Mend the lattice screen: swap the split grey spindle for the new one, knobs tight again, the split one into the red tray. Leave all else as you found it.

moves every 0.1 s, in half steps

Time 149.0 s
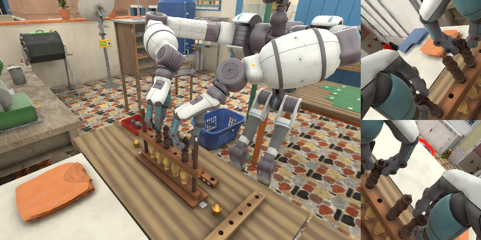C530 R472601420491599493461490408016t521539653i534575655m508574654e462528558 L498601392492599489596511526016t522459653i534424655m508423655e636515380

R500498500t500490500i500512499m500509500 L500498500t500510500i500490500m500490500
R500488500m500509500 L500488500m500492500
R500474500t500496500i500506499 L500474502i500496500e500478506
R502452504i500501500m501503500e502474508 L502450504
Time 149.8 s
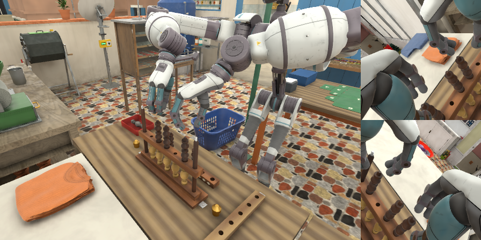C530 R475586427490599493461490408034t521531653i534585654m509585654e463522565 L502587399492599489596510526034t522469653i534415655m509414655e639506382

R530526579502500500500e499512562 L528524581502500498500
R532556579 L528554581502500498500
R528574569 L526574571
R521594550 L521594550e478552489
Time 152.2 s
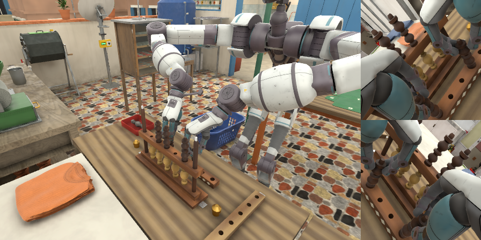C530 R482631445490599495461492408017t521539653i534576654m509576654e461543576 L509631418493599491596509526014t521460654i534426655m509426655e631532378

Rt500503500i500495500m500496500 Lt501491497i499502498m500502498
Rt500504500i500495500m500496500 Lt501485495i499504498m500504497
Rt500499500i500501500m500495500 Lt501486496i499506499m500506498
Rt500503499i500498499m500499499
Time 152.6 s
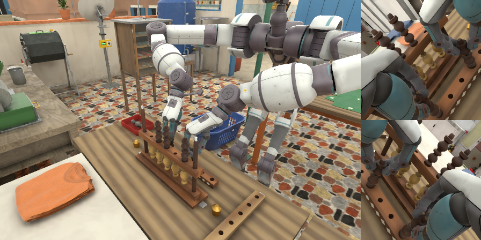C530 R482631445490599495461492408014t521538653i534573655m509572655e461543576 L509631418493599491596509526011t522457653i534426655m509425654e631532378

Rt501509497i499496498m499498498 Li499506498m499507497
R500500500t501509498i499496499 L500498500
R500488500t501509498i499496499 L500488500
R500474500i499495499m500497499e500482504 L500474500e504474502
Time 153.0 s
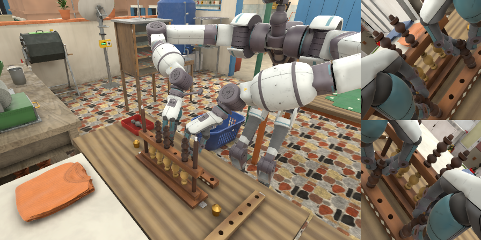C530 R482630445490599495461492408012t522541653i534573655m508573654e461543577 L509630418493599491596509526010t522457653i534426654m508425654e631532378

R500448500t501509498i499494498m500496499e502468508 L500448500e504456502
R498424500e504460508 L498424498e510444504
R492406494t501510497i499494498e504454510 L494404494e514434510
R482398484i499494498m500496498e504452504 L484396488e510432512
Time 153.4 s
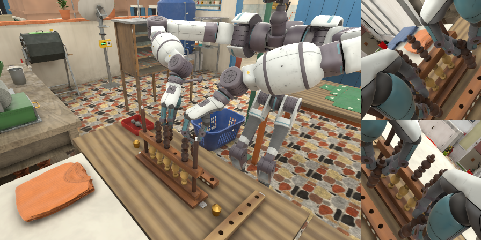C530 R481612444490599495461491408011t522541653i534573654m509573654e462535579 L508612417493599491596509526010t522457653i534426654m508425654e633520380

R465408467e504456490 L467406469e500442514
R447420451m500495498e503460476 L447420451e486452516
R437440443e503468466 L435440442e476462515
R437456443t501512497i499493498e501478462 L435458442e470478513
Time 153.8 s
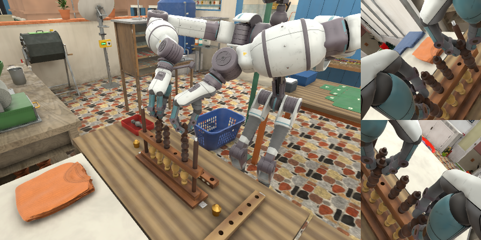C530 R470597435491599495461492408011t522541653i534572654m509573654e462527574 L496596407494599491596509526010t522457653i534426654m508425654e631510383

R447472453500500502500e501486468 L449474453e474490509
R465490467e499496476 L467492469e478502505
R482508484m500494497e498506488 L484508486e488512500
R494518494e498508496 L494516494e494512498
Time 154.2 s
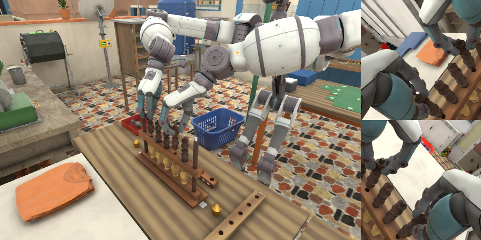C530 R463596429490599496461492408011t522541653i534572655m509573654e462525568 L490596401494599491596508526010t522457653i534426654m508425654e626509384

R500516500 L498514498e498508498
L500506500500500502500e500500500
Le500500500
hold
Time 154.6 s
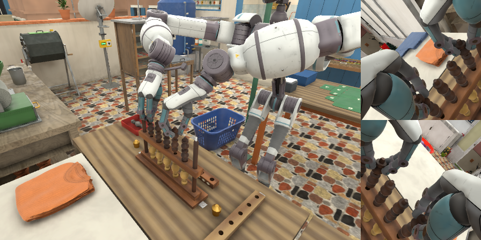C530 R463597429490599495461492408011t522541653i534572655m509573654e462526568 L490597401493599491596509526010t522457653i534426654m508425654e626510384

hold
R502502502498500500500 L502504500
R502504502498500502500 L502508500498500498500
R502508502 L502510502
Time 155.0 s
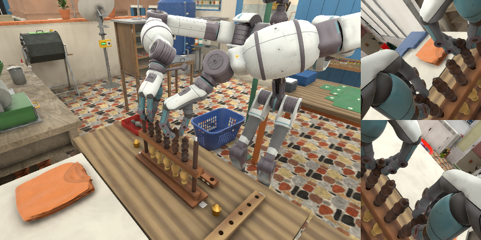C530 R464597429489599494461490408011t522541653i534572655m509573654e462526569 L490598401494599490596509526010t522457653i534426654m508425654e626510384

R500512500 L500512502
R500516500 L500516500
R500518500 L500518500
L500512500
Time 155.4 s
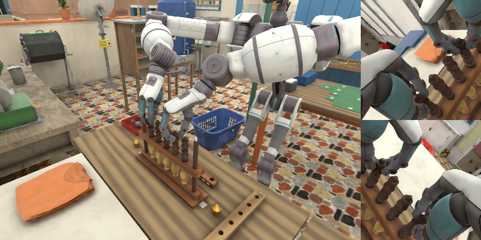C530 R464601429489599494461491408011t522541653i534572655m509573654e462528568 L490601401494599490596509526010t522457653i534426654m508425654e625512384

hold
R500500500
hold
hold
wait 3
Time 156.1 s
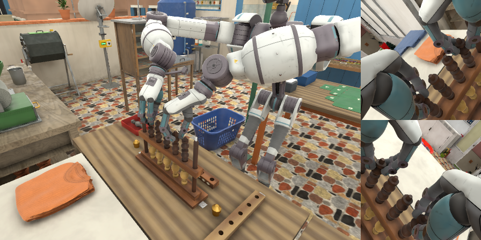C530 R464601429489599494461490408011t522541653i534572655m509573654e462528568 L490601401494599490596509526010t522457653i534426654m508425654e625512384

Rt500507498i499496499m500496499 L500500500t500493498i499503499m500504499
R500498500t500501500i500499500m500499500 Lt500499500i500501500m500501500
Rt500499500i500501500m500501500 Lt500501500i500499500m500499500
hold
Rt500499500i500501500m500501500 Lt500501500i500499500m500499500
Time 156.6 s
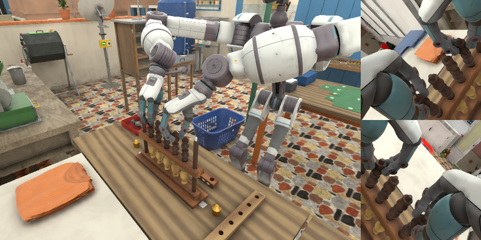C530 R464601429489599494461490408014t521540653i535573655m509574655e462528568 L490601402494599490596509526013t522458653i534425654m508424654e625512384

Rt500499500i500501500m500501500 Lt500501500i500499500m500499500
Rt500496500i500504500m500505500 Lt500504500i500496500m500496500
R500498500t500499500m500503500 L500498500t500503500i500498500m500498500
R500490500t500496500i500505500m500504500 L500488500t500505500i500496500m500496500
